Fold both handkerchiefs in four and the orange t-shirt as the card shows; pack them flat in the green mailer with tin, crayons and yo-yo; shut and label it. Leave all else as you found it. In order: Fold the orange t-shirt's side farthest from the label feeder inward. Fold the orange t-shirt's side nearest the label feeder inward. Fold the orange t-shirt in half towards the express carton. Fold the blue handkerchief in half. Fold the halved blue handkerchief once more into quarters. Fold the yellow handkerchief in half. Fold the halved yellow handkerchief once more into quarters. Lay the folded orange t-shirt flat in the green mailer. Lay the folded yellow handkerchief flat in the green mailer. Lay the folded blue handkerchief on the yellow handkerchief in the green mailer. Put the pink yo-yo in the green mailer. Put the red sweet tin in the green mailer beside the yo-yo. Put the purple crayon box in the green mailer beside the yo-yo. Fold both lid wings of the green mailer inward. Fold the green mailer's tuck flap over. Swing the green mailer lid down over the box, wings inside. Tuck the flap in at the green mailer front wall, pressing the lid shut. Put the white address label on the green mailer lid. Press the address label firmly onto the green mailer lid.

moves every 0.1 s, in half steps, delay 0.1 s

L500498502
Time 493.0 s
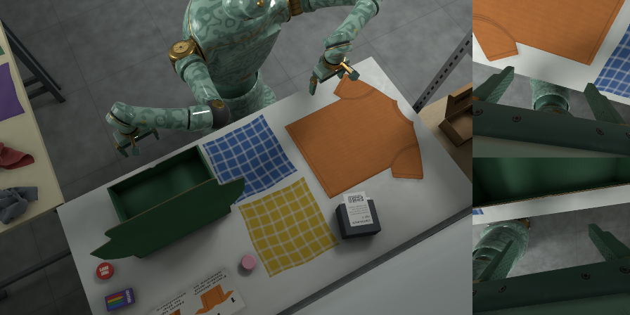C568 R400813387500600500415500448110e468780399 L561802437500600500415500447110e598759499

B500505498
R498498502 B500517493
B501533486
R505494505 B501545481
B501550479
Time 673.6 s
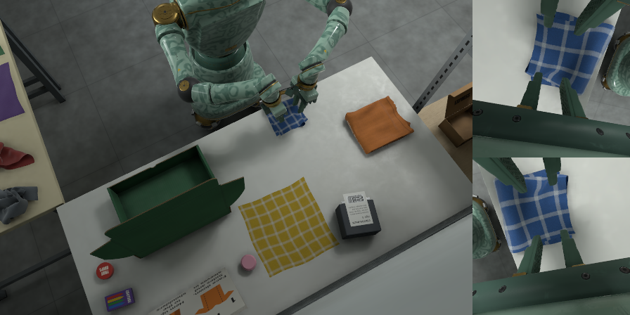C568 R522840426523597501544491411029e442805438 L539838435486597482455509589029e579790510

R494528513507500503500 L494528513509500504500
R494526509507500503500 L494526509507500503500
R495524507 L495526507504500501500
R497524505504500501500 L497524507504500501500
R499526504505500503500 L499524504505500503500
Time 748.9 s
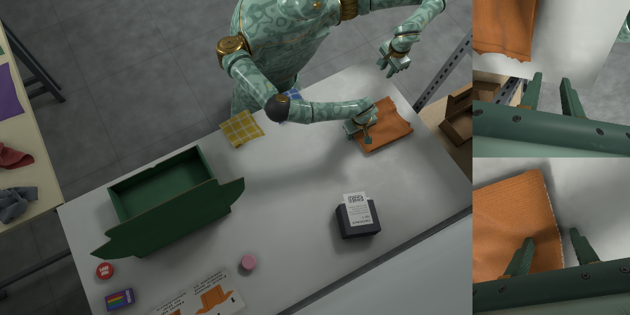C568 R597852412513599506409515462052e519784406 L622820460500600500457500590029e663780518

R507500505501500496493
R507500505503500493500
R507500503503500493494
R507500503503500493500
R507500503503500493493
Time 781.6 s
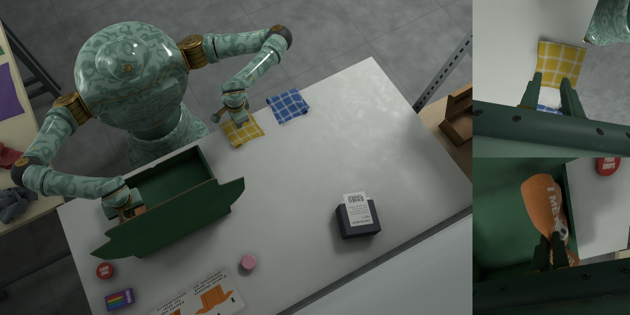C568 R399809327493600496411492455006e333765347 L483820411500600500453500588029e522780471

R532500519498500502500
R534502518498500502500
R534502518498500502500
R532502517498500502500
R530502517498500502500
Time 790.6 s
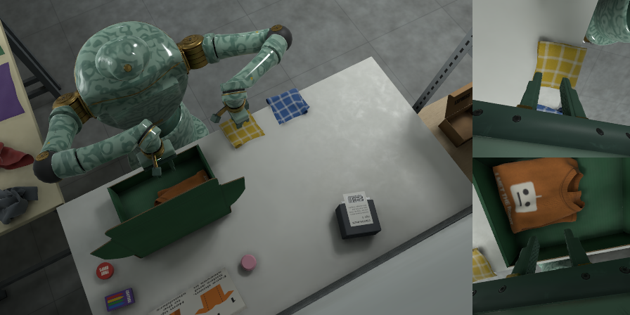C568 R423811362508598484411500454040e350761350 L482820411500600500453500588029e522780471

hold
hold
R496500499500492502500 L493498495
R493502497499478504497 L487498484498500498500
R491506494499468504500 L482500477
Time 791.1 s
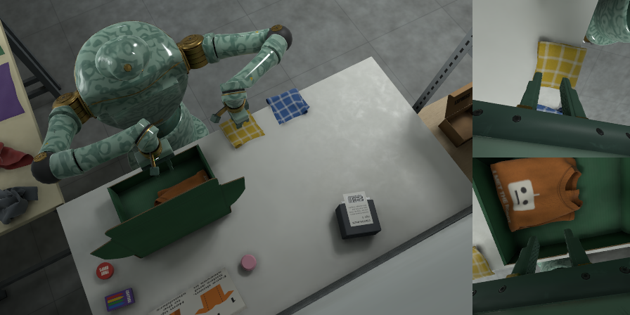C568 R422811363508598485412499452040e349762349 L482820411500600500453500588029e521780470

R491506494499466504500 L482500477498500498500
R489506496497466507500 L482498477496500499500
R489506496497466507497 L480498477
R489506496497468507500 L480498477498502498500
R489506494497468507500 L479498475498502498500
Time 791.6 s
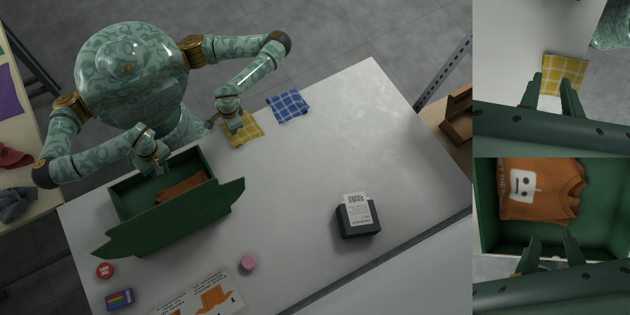C568 R419813361508599485432495427034e347767346 L477820404501600498453503588029e520778463

R491506496499466504500 L482498477496500499500
R491506496499466504500 L482500477496500499500
R489504496497468507500 L480500477496500499500
R489506494497468507496e496526491 L482498477498500498497
R491506496499466506500e496526491 L482498477498500498500
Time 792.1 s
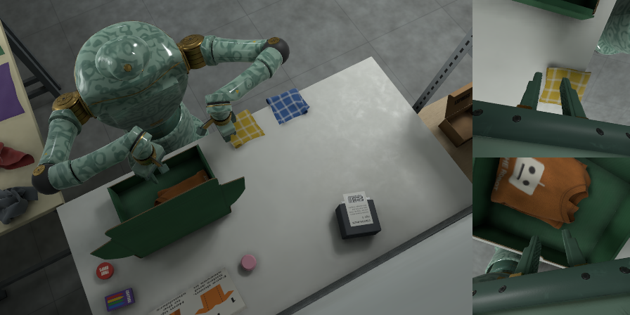C568 R417815359508599486458490410034e345772344 L472820397503600495454506588029e518776455

R489506496499466506500e493518493 L480500477496500499500
R489506496497468505500e491518494 L482498477496500499500
R491504496497468505500e493520493 L482498477
R491504494497466507500e497520494 L480498477498500498500
R489506494499466506497 L480500477495502497500
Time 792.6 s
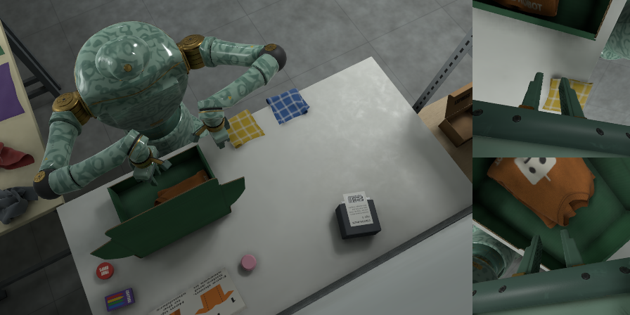C568 R414817358508599487490487401030e344778342 L466820391504600493454508588026e515775447

R489506496499468504500 L482498477
R489506496497468505497 L482498477498500498500
R491506496497466507500 L482500477496500499500
R491506496497466507500 L480500477
R491506496499468506500 L480498477496500499500
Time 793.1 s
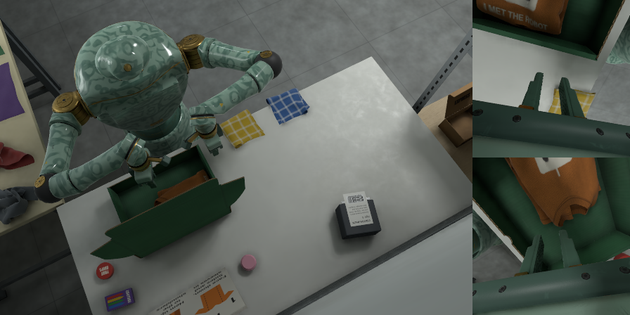C568 R411819356507599487523486404026e342783341 L461820384506599490455512588026e511774440

R489504494499468506500 L482498477
R491502496499476504500 L485498484
hold
R500500502498498500500
hold
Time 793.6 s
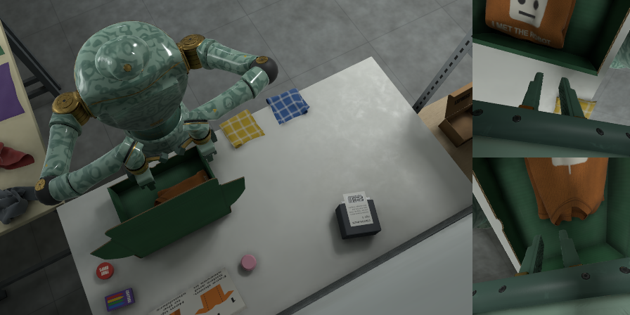C568 R409820355506599488545487412026e341787340 L457820379506599488455513588026e508773435

hold
B499502500
B497506500
B494512499
L500498502 B490519499
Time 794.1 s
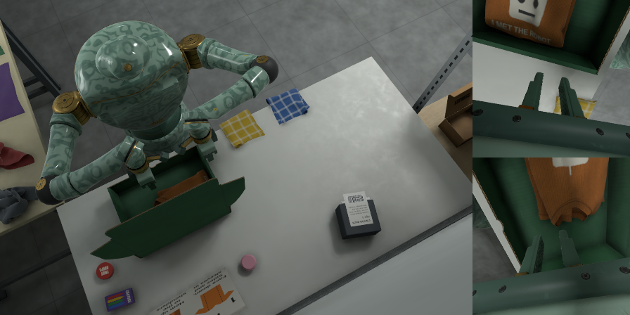C568 R410820355506599487545486412026e342787341 L458820380506599488455513588026e508773436

B487525499
B485530498
B482534498
B480539498
B478543498
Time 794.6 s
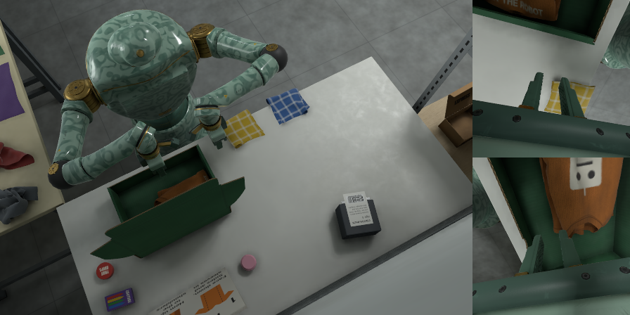C568 R418820369506599487545486412026e350786355 L466820393506599488455513588026e517773448

B476546497
B475549497
B474551498
R500498502 B473552498
B473553497
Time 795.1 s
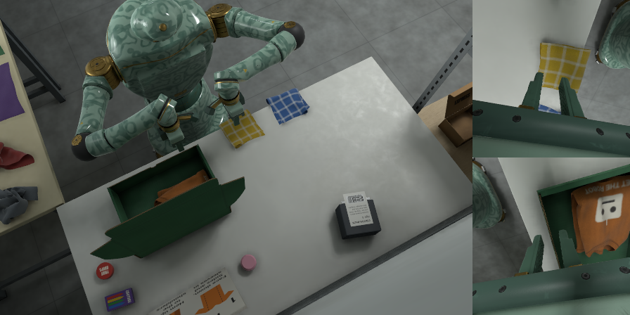C568 R434820392506599487544486411026e365786379 L482820416506599488456513589026e533773471

B473553497
B473552497
B474550498
B476547498
B478544498
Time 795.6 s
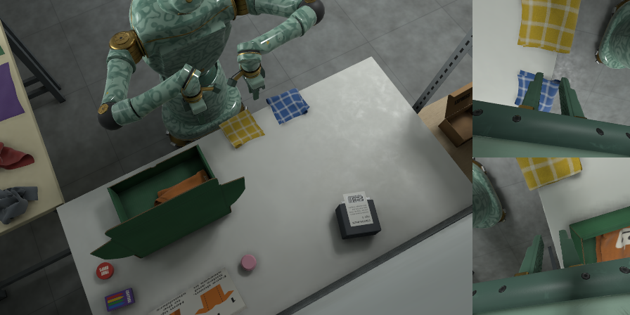C568 R451820419506599487543486411026e383786406 L500820442506599488457514589026e552773496

B479540498
B481536498
B484531498
B487526498
B490520499
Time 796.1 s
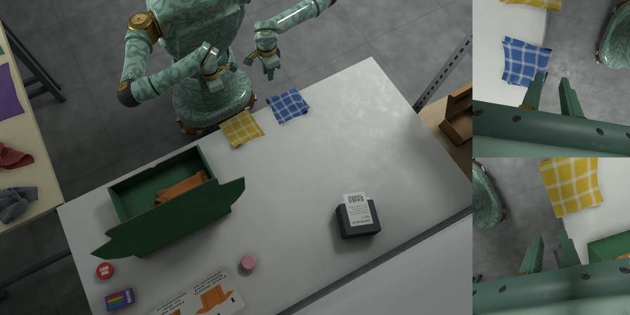C568 R464820438505599487542486410026e396786425 L513820461506599488458514590026e565773515

B493514499
B496508500
hold
hold
hold
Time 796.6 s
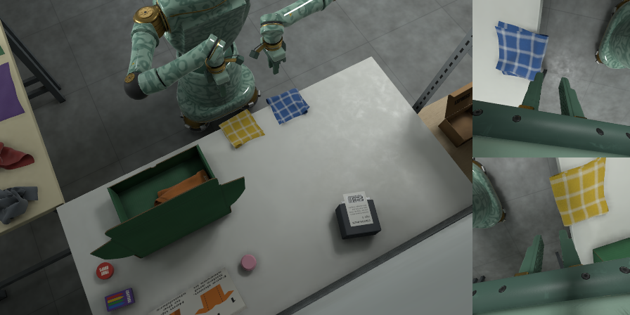C568 R469820444505599487542486410026e400786432 L517820467506599488458514590026e570773520

hold
hold
R502528502493500497500 L501526504493500497500
R505556503489498494500 L503554506489498494500
R507566505486498492500 L505564505486498492500
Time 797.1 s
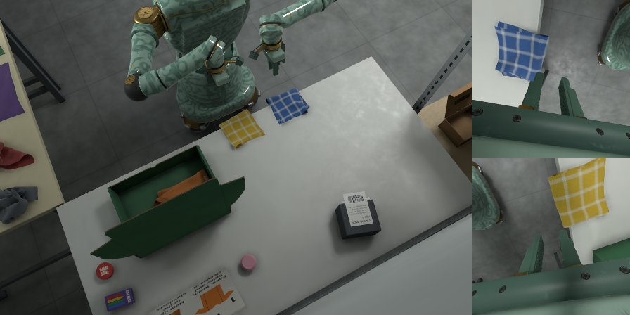C568 R469825444507598484542482411026e400788431 L517824467507599485458517589026e570775520

R507562505486498492500 L505560505486498492500
R505556505486498492500e502558500 L505556507486498492500
R505554505486498492500e500560502 L505552505484498493500
R505552503486498492500e501554504 L503548504484500493500
R503546504487498494500e499548504 L503544504487500494500
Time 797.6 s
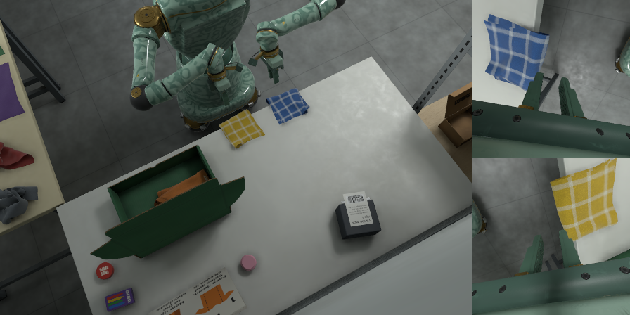C568 R471841445514595472542468415026e400804431 L519840468514595471458532585026e574785521

R503540504487498494500 L503540506487498494500
R503538504484498493500 L503536504484498493500
R502534502480498489500 L502534502480500489500
R502532502475500488500 L502532502477500486500
R502530502473500487500 L503530504475500484500
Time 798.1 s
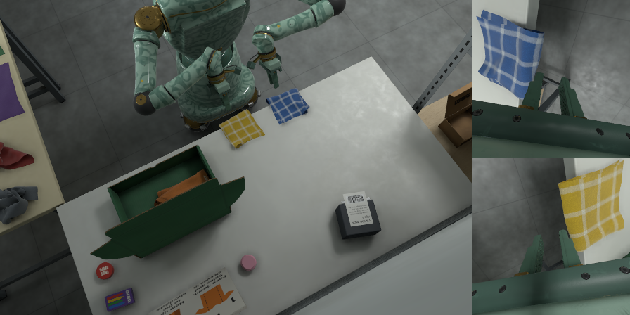C568 R471852445522588457540452422026e399816432 L520851468522588457460548578026e575793520

R503528504473500485503 L503530504473500487500
R500526502473500485500 L500528502473500487500
R500524502473500487500 L500524502473500485503
R500522502473500487500e493548520 L500520502473500485500
R502518502473500487500e493544520 L502518502473500487500
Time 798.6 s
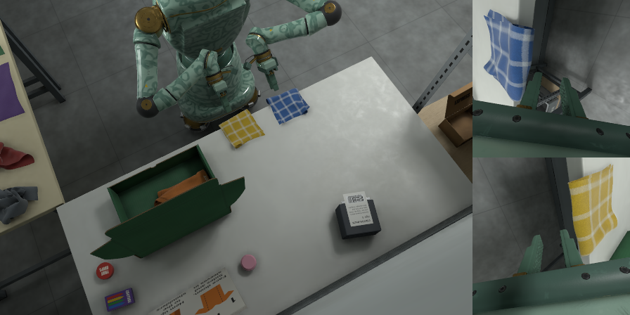C568 R472860445532570437532429437029e398829436 L520859469533570437468571563029e572802517

R500512502473500487500 L502512500473500487500
R500506502473500487508 L500506502473500487508
R500500500473500487500 L500502502475500486500
R500496500473500487508 L502500500475502486507
R500496500473498487500 L502496498475502486500
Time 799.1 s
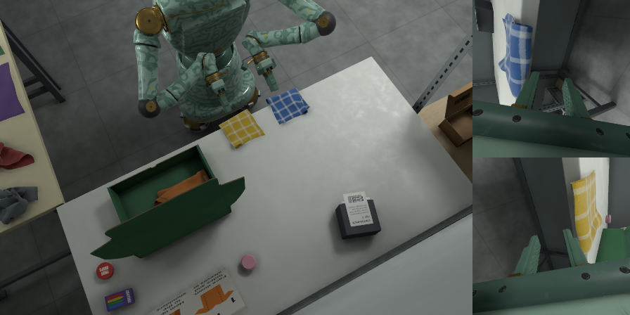C568 R472862445540548422522412457044e397837440 L520861469540548422478588542044e569813514

R502494498475498486508 L502494498475500486508
R503490495475500486500 L502492498475500486500e495552517
R503488495475500486506 L502490498475500486506e496548521
R503484495475500488500 L503486495473500487500e498540521
R501480496475500488508 L503480495473500487508e497530517
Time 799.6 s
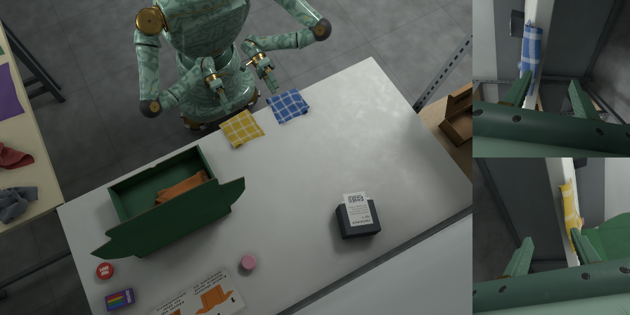C568 R473860444545522413510403480058e398839441 L521859468544523413490597520058e567826518

R503480493475500486500 L503478495475500486500e499524514
R503478493475500488500 L503478495477500488500e500518510
R502484498484500493500 L502486498486500492500e501510506
Le500502502
L500498500
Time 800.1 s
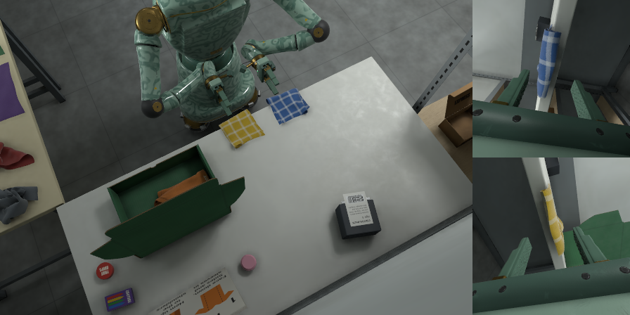C568 R474856443546502411501400499066e399839441 L522855466546502411499600502066e567832521

hold
hold
hold
R504494489500500500497 L504494491498500500497e504494499
R510490478500500500494 L511490480498500500496e508486499
R514490475 L514490477e508482497
